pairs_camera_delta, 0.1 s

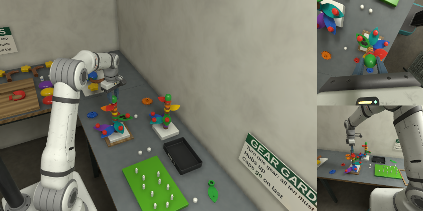R -236 -35 1266, -5 78 63, -61 48 -64, 34. Base. Camera 1037, 4 -78 -62

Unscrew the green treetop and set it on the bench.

position x=+0 y=+0 z=+0 rotation rx=+1.4 ry=-21.0 rz=-17.7 grip=-34 | base forward=+0 left=+0 turn_left=+0.0
